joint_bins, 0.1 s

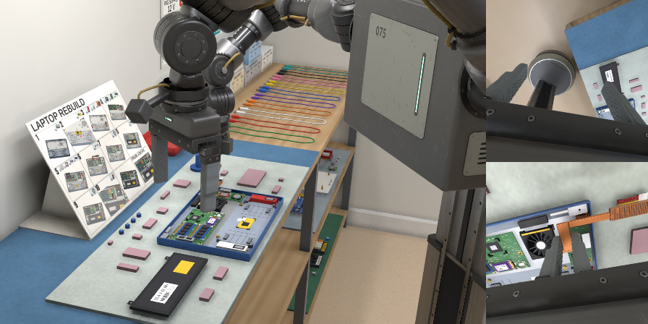R joints 64 88 -104 108 -52 -12 -39, 279 -572 70, 0 0 -100, -57 -82 0, 15. L joints 132 6 -138 100 -42 35 -159, 531 123 371, 0 1 -100, 34 -94 -1, 110. Torso joints 843. Base. Camera 742 981 766, -31 -88 -37, -95 31 4

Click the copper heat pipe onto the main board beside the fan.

130 116 132 132 120 123 144 0 128 128 128 128 128 128 128 255 128 128 128 128
